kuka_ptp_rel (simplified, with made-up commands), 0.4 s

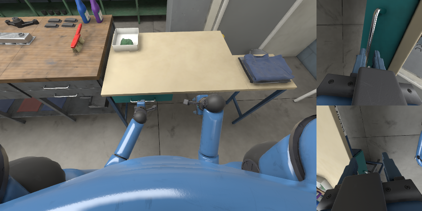R joints 6 -8 140 3 -105 86, 423 -239 884, 44 0 -90, -90 0 -44, 60. L joints -25 -5 96 -27 -45 125, 549 78 734, 78 -1 -62, 62 0 78, 20. Torso joints 603. Base. Camera 95 -4 1511, 48 -3 -88, -6 -100 0

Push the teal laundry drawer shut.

L: PTP_REL {A1 -1.23, A2 -4.38, A3 11.36, A4 3.29, A5 -9.86, A6 -3.36}
L: GRIP(40.7)
